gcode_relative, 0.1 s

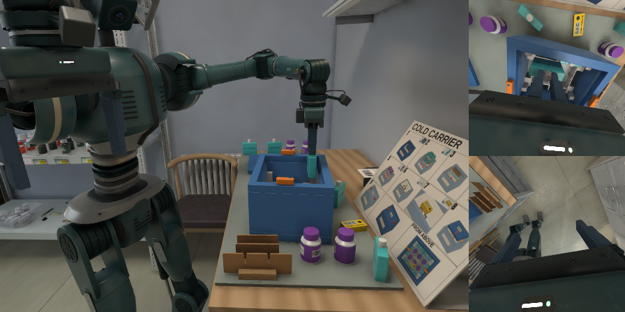R 354 -325 350, 0 0 -100, 0 -100 0, 110. L 479 260 209, 0 0 -100, 31 -95 0, 15. Base. Camera 676 -506 445, -48 82 -31, 87 49 -5

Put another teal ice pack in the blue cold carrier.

T2 G91 G1 X-0.5 Y0.2 Z-9.4 A0.0 B0.0 C0.0 S0.0
